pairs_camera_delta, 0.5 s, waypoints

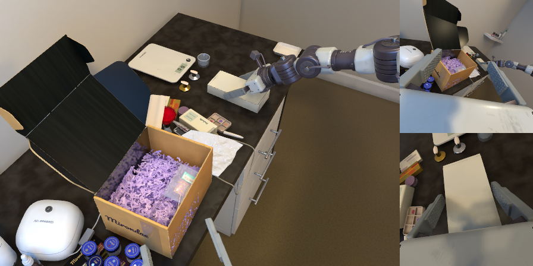R 127 -164 1280, -65 14 74, 53 -61 58, 104. L -35 178 593, -30 -67 68, 93 -37 5, 104. Camera 890, 0 -66 -75

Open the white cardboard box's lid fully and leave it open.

R: position x=+15 y=-4 z=-16 rotation rx=+9.3 ry=-11.4 rz=+10.4 | L: position x=-1 y=+0 z=+0 rotation rx=+0.1 ry=+0.0 rz=+0.0
